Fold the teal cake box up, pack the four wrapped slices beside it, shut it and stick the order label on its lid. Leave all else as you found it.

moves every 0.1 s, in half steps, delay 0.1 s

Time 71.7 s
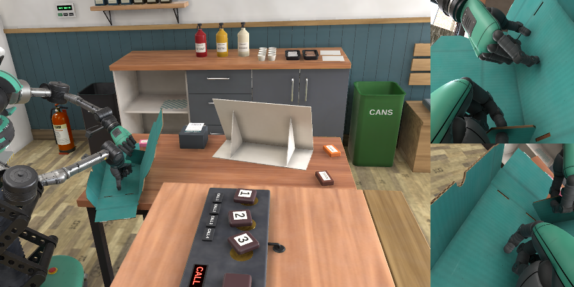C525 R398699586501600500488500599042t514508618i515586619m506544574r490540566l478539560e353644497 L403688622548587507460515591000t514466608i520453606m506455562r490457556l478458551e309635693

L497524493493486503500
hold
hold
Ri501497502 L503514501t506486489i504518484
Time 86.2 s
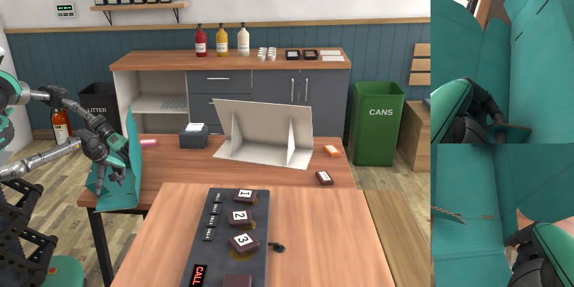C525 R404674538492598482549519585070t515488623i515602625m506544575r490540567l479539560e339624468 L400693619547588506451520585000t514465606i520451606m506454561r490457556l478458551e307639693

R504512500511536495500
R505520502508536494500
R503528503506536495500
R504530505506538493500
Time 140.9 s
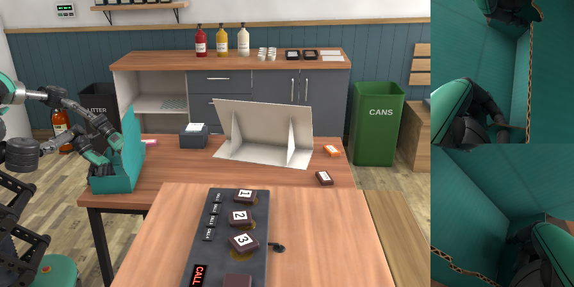C525 R382694580495595468599500486067t516492623i515606624m506544575r490540567l480540560e350628515 L401693621546588506450520584000t517465607i520452608m506455562r490457556l478458551e305639692

Rr500501500
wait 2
R500522487r500501500 L502512495
R501516488 L502518495
R502510490 L500524496
R503504492l502501501 L499532498
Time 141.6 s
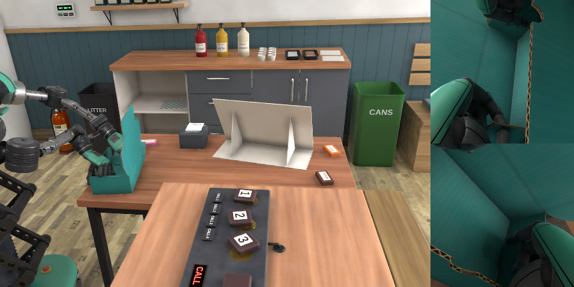C525 R382694580495595468599501486067t516492623i515606624m506544575r490540567l480540560e350628515 L401693620547588506450520584000t517465607i519452608m506454561r490457556l478458551e305639692

R503492492503504501500r500500499l501500500 Lt503486489i505518484
R504480489505504502500l499499500
R502476486515500504500t499498500 L498532501
R501482484525496506500t498497500
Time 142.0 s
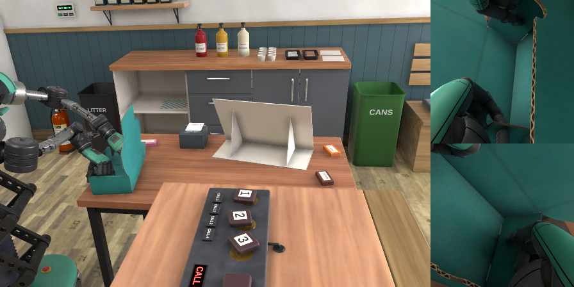C525 R382691579494595471599502486068t519492623i516605624m506544575r490540566l479540560e350627514 L401693620547588506450521584000t517465607i519452608m506454561r490457556l478458551e305639692

R499488483534494506500t497497500
R500492485536492507500e475496426
R500492485536492507500t498499500
R499490487535492508500i499500500
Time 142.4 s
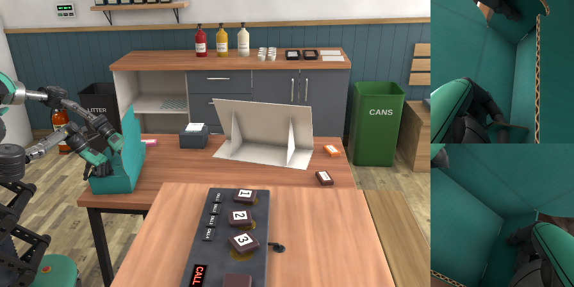C525 R381688577490599494599509494071t516489623i516606624m506544575r490540566l479539560e346626500 L401693620547588506450520584000t517465607i520452608m506454561r490457556l478458551e305639692

R500492485535492508500i499500500
R501494484535494508500m500500499
R501502484529494506500
R501512484522496505500
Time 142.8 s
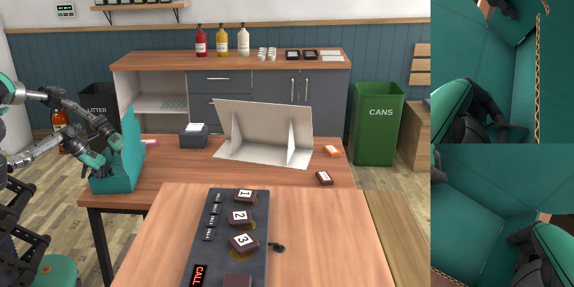C525 R381685576485597517599515504072t515488623i515606624m506544574r490540566l479539560e339627486 L401693620547588506450521584000t517465607i520452608m506454561r490457556l478458551e305639692

R501522493513500505500
R500530500
R499534503i499500500m501500501
R499532498502502508500
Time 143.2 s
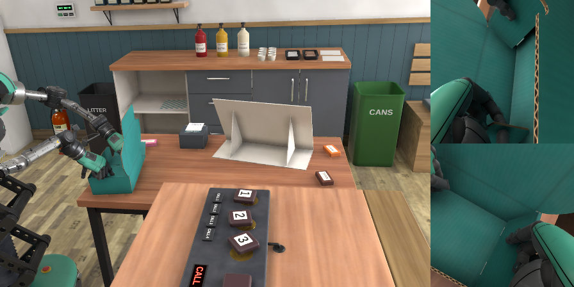C525 R381685577485596525599513507071t515488623i515606624m506543573r490540566l479539560e336628482 L401693620547588506450521584000t517465607i520452608m506454561r490457556l478458551e305639692

Rm501501502
Ri501500500
Rr500500501
hold
hold
